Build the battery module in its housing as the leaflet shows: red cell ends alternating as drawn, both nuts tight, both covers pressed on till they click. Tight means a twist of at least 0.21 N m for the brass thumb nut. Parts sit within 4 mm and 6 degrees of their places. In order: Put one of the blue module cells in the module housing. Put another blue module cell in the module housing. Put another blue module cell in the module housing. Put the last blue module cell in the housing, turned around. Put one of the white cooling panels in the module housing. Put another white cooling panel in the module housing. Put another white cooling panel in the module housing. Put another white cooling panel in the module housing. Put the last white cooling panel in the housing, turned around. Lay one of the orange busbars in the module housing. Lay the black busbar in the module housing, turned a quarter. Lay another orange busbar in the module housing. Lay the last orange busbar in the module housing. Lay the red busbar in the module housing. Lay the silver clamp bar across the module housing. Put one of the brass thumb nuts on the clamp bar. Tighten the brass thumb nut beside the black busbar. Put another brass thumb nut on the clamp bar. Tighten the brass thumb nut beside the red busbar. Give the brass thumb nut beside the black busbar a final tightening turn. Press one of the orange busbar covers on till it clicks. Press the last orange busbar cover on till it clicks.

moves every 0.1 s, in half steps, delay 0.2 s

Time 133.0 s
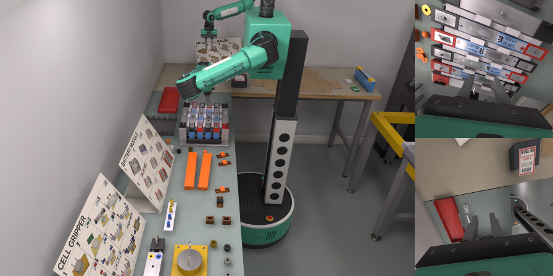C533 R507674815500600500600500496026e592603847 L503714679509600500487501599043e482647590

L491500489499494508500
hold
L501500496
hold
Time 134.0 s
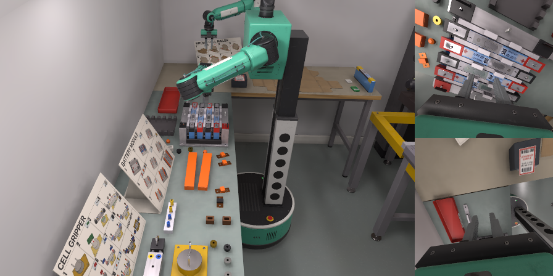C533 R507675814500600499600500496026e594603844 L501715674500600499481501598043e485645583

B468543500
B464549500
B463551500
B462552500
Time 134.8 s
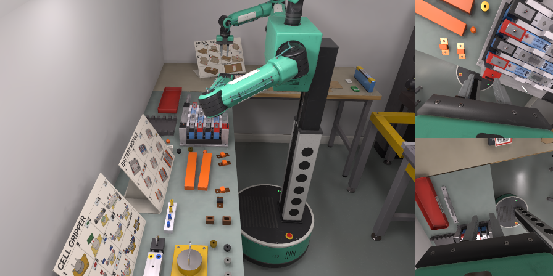C533 R533674775500600500600500496026e618603810 L527714636500600500481500598043e508645549

B485520501
B493510500
hold
hold
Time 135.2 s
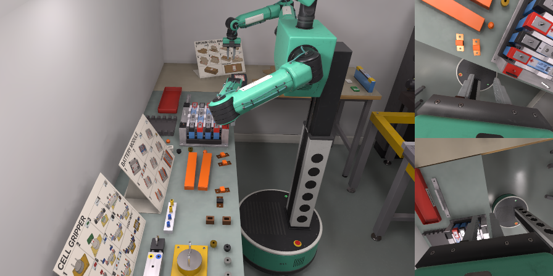C533 R542673763500600500600500496026e627603796 L535714623500600500481500598043e518645535

hold
hold
hold
hold
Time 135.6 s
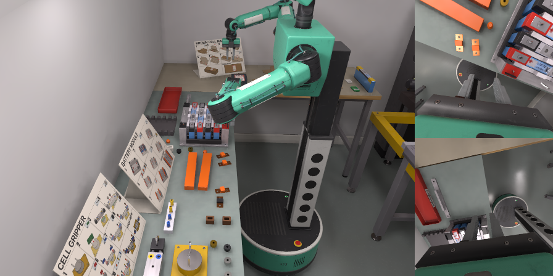C533 R541674764500600500600500496026e627603795 L535714625500600500481500598043e518645534

hold
hold
hold
hold
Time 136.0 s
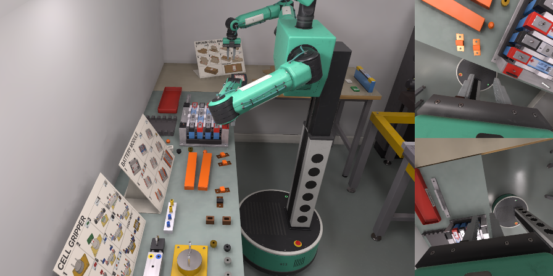C533 R541674764500600500600500496026e627603795 L535714624500600500481500598043e518645534

L491512482500492500500
L477530467500484500500
L466554455500478500500
L464574455502476501497
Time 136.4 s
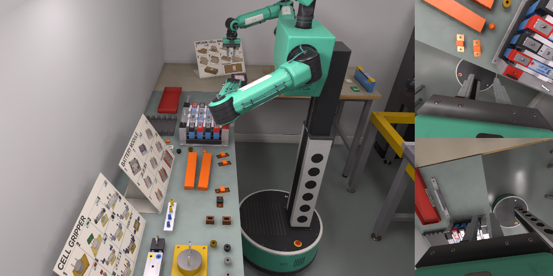C533 R542674764500600500600500496026e628603795 L532717621500600500475500597043e520646531

L470584463502480501500
L481580475499486502500
L492564487
L498546493
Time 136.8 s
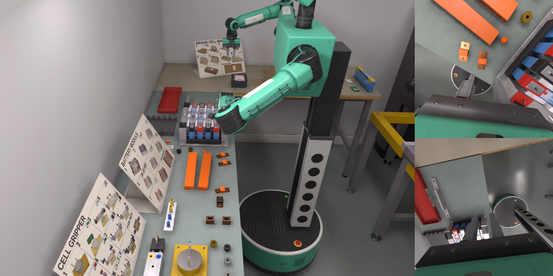C533 R541674763500600500600500496026e628603795 L526734614500600500462500592040e526653525

L499528496502498501500
L501516496
L501506496
hold
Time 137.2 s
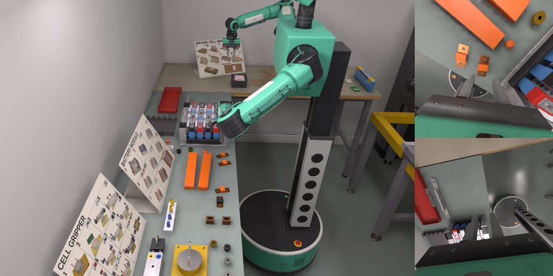C533 R541674764500600500600500496026e628603795 L525742613500600500460500592040e528656525

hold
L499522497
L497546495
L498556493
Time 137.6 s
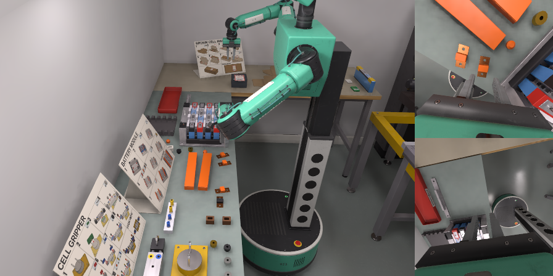C533 R541674764500600500600500496026e627603795 L525744613500600500460500592040e528657525

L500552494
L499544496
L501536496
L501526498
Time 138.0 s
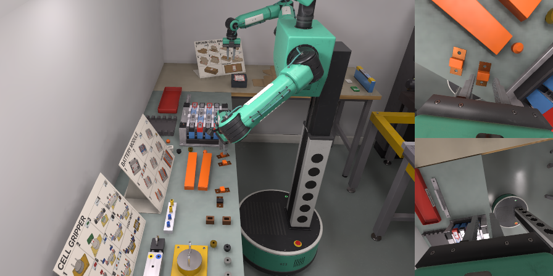C533 R541674764500600500600500496026e627603795 L525755612500600500460500592040e530662527

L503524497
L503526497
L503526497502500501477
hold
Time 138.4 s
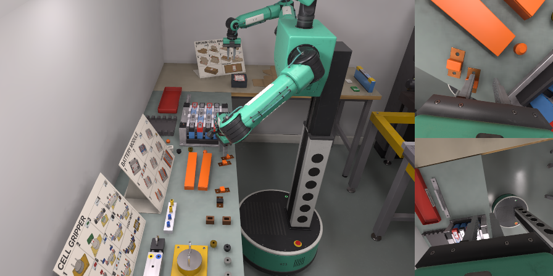C533 R542674764500600500600500496026e627603795 L524756612501600499460501592041e530663528

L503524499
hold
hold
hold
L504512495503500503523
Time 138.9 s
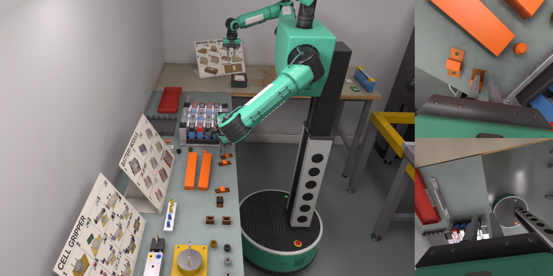C533 R542674764500600500600500496026e627603795 L524756612501600499460501592018e530663528

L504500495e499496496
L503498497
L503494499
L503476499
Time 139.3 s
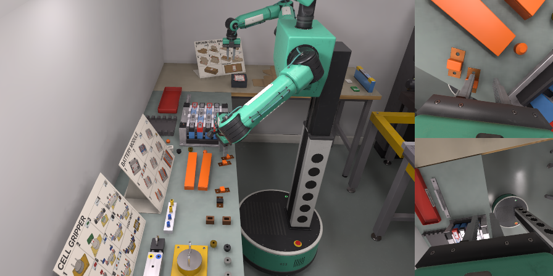C533 R541674764500600500600500496026e627603795 L525756612500600500460501592041e529662528

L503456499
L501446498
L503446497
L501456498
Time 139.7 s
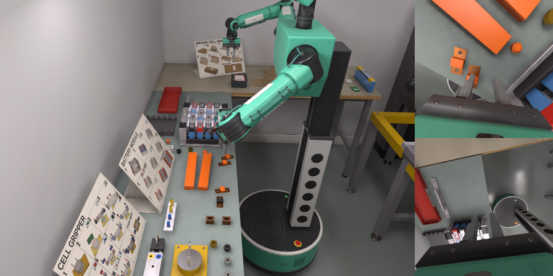C533 R542674764500600500600500496026e628603795 L525749612499600500460500592041e529659525

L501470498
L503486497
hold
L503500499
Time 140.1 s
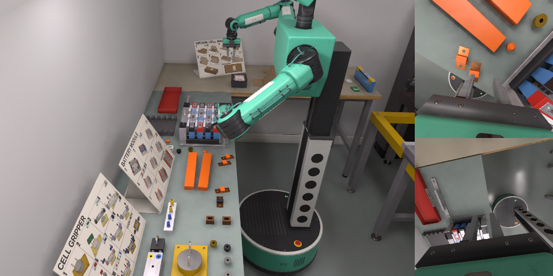C533 R541674764500600500600500496026e628603795 L525742612499600500460500592041e528656524

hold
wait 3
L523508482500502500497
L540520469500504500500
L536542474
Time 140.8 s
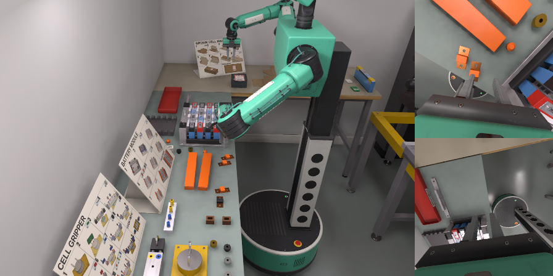C533 R541674764500600500600500496026e628603795 L525742612500600500460500592040e529656523

L519558487
L508558494
L503548499
L500534500
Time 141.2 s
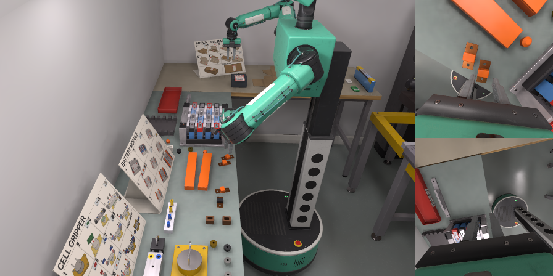C533 R542674764500600500600500496026e628603795 L531752607500600500462500592038e532661522

L503524499
L501512496
hold
hold
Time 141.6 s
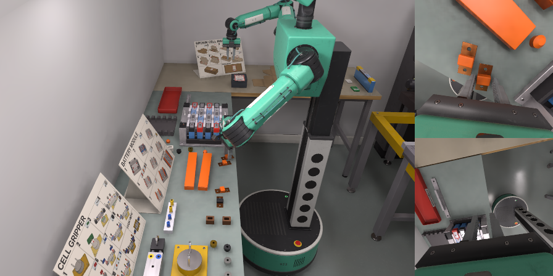C533 R541674764500600500600500496026e628603795 L531758607500600500462500592038e533664523

L503498499501500498479
hold
hold
hold
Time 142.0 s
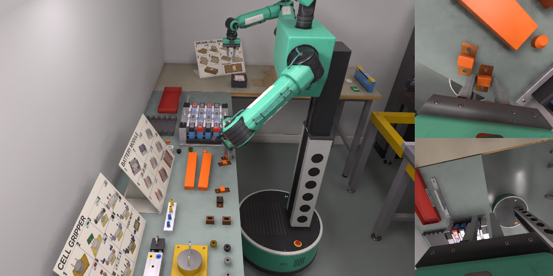C533 R541674764500600500600500496026e628603795 L531759607501600500462500592030e533664523

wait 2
L501472498
L501442498
L499412502499502502500e481454487
L498394506
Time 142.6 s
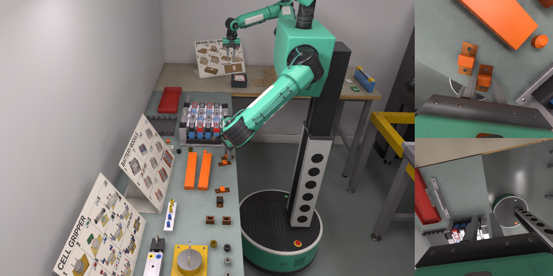C533 R541674764500600500600500496026e628603795 L531755607500600500462500592030e532661522

L489384513500506500500
L482392523501508498500
L469398542500512500500
L458412558498516499500
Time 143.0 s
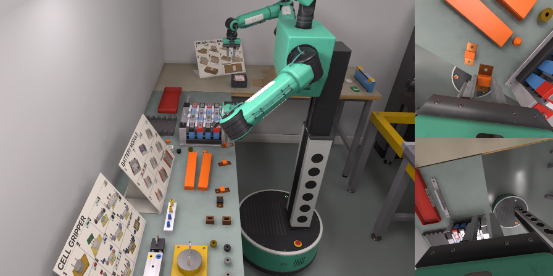C533 R541674764500600500600500496026e628603795 L530736609500600500464500593030e529653520

L446432573498522499500
L440454581500524500500
L435472590502526501500
L435486590502526501500
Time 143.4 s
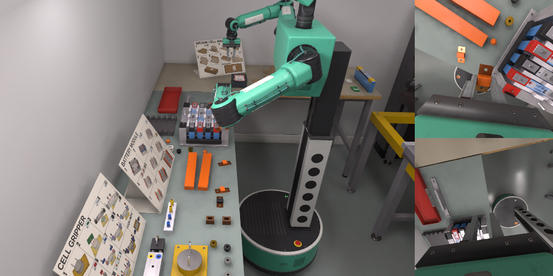C533 R541674764500600500600500496026e627603795 L521718620501600500475501597030e520644530

L435500588502526501500
L442514580500522500500e479498590
L457532560501516503500
L474544536501510503500
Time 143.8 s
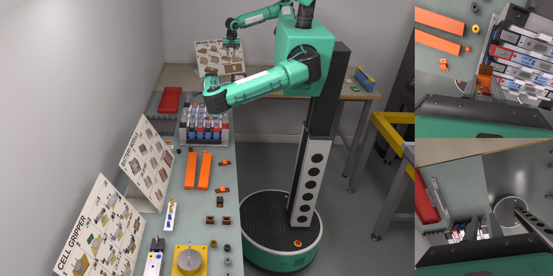C533 R541674764500600500600500496026e628603795 L504715642501600500496500600030e511642554

L489544513
L498532499
L502516494
hold
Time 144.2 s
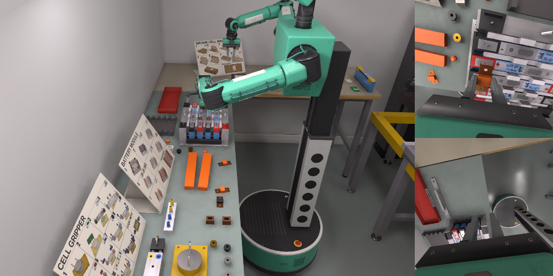C533 R541674764500600500600500496026e628603795 L499723649501600500502500600030e511646560

L503500499
hold
hold
hold
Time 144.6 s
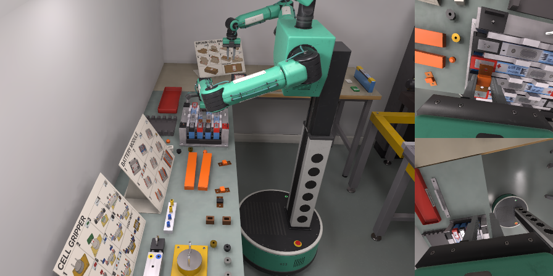C533 R541674764500600500600500496026e628603795 L499725649501600500502500600030e511646560

hold
hold
hold
L501498496
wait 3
